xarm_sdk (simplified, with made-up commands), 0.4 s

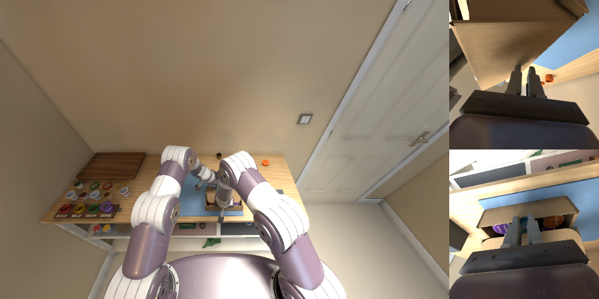R 432 2 89, 29 0 -96, -1 100 0, 18. L 540 11 127, 16 -53 -83, 96 27 1, 15. Base. Camera 24 1 908, 73 0 -69, 0 -100 0
right.set_servo_cartesian([431.9, 2.1, 88.6, -179.7, 16.6, -179.3])
right.set_gripper_position(159)
left.set_servo_cartesian([539.7, 10.5, 126.8, 179.3, 33.8, 105.4])
left.set_gripper_position(138)
base.move(0.0, 0.0, 0.0)

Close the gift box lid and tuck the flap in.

right.set_servo_cartesian([432.4, 3.3, 94.1, -180.0, 22.2, -179.4])
right.set_gripper_position(160)
left.set_servo_cartesian([532.3, 10.0, 112.8, 180.1, 33.0, 105.5])
left.set_gripper_position(149)
base.move(-0.2, -0.2, 0.0)
